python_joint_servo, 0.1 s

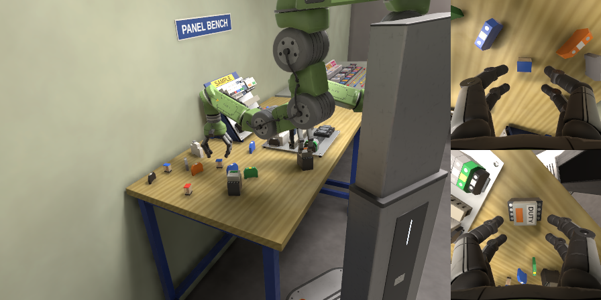R joints -50 -47 83 74 123 143 13, 277 37 102, 0 0 -100, -94 33 0, 72, tips 18 -45 146, 18 44 147, -18 44 146, -18 -44 146. L joints 15 -12 65 53 50 -135 -91, 489 312 68, -1 0 -100, 59 81 0, 59, tips 18 38 146, 18 -37 147, -18 -37 146, -18 37 146. Torso joints 803. Base. Camera -576 737 614, 83 -36 -42, -44 -89 -10
right.servo_j([-0.878, -0.814, 1.447, 1.300, 2.149, 2.504, 0.229])
right.gripper.move(0.072)
right.move_thumb(0.018, -0.045, 0.146)
right.move_index(0.018, 0.044, 0.147)
right.move_middle(-0.018, 0.044, 0.146)
right.move_ring(-0.018, -0.044, 0.146)
left.servo_j([0.270, -0.209, 1.128, 0.929, 0.871, -2.351, -1.593])
left.gripper.move(0.059)
left.move_thumb(0.018, 0.038, 0.146)
left.move_index(0.018, -0.037, 0.147)
left.move_middle(-0.018, -0.037, 0.146)
left.move_ring(-0.018, 0.037, 0.146)
torso.move(0.803)
base.move(0.000, 0.000, 0.000)

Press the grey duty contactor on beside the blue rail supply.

right.gripper.move(0.073)
left.servo_j([0.269, -0.209, 1.129, 0.928, 0.871, -2.351, -1.591])
left.move_thumb(0.018, 0.038, 0.147)
left.move_index(0.018, -0.038, 0.146)
